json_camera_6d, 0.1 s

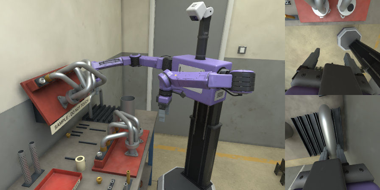R -377 -17 1512, -2 93 36, -98 -9 17, 27. L 117 113 1023, -2 93 36, 38 -33 86, 81. Base. Camera 1523, 2 -93 -36
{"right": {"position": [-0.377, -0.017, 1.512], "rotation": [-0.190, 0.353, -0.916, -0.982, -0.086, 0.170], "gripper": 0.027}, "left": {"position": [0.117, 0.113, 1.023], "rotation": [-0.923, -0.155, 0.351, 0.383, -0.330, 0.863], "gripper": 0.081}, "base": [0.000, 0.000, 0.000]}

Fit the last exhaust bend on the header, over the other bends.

{"right": {"position": [-0.369, -0.067, 1.487], "rotation": [-0.190, 0.351, -0.917, -0.982, -0.089, 0.169], "gripper": 0.017}, "left": {"position": [0.119, 0.113, 1.022], "rotation": [-0.923, -0.156, 0.351, 0.383, -0.330, 0.863], "gripper": 0.081}, "base": [0.000, 0.000, 0.000]}
